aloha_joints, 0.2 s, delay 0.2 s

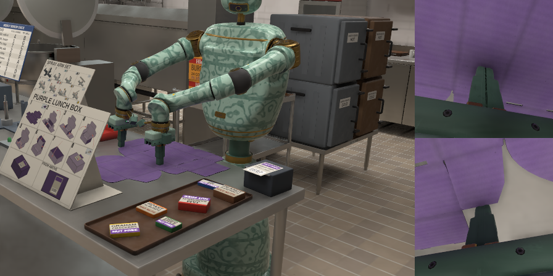R joints 69 23 -78 70 97 -108 -9, 534 -181 926, 0 -14 -99, 100 -1 0, 0. L joints 81 6 -104 56 111 -83 -14, 537 51 914, 1 0 -100, -100 1 -1, 0. Torso joints 417. Base. Camera 1675 1295 1498, -72 -64 -28, -67 74 4
[1.414, 0.104, -1.823, 0.980, 1.944, -1.444, -0.251, 0.00, 1.199, 0.402, -1.370, 1.221, 1.691, -1.889, -0.150, 0.00, 0.417, 0.000, 0.000, 0.000]

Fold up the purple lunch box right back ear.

[1.402, 0.098, -1.820, 0.966, 1.937, -1.428, -0.263, 0.05, 1.184, 0.459, -1.298, 1.267, 1.742, -1.823, -0.223, 0.00, 0.417, 0.000, 0.000, 0.000]
